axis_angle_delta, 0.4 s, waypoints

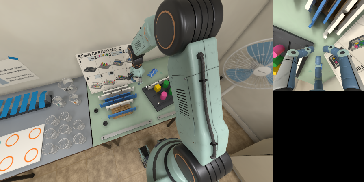R 483 21 918, -1 -4 -100, 100 8 -2, 28, tips 0 -22 146, 19 11 146, -19 10 146. Base. Camera 38 187 1515, 51 -18 -84, -33 -94 0

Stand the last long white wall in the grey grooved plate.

position: 0.7 9.8 -1.2; rotation: 0.48 -0.07 -0.87 4.4; index: 0.0 0.0 0.0; middle: 0.0 0.0 0.0
base: 0.0 0.0 0.0
